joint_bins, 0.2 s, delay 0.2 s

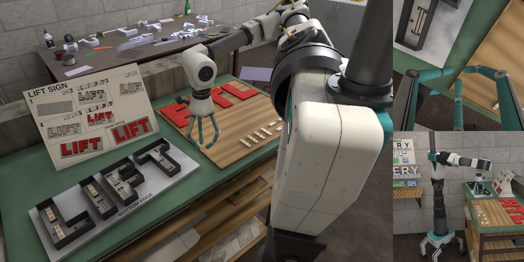R joints 51 91 -69 129 -101 76 -14, 291 -349 933, 0 0 -100, -60 -80 0, 22, tips 0 -17 200, 15 9 200, -15 9 199. Torso joints 434. Base. Camera 98 352 1549, 23 -76 -60, -96 -27 -3

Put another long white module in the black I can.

132 158 106 130 133 107 104 32 128 128 128 128 128 128 128 128 128 128 128 128 128
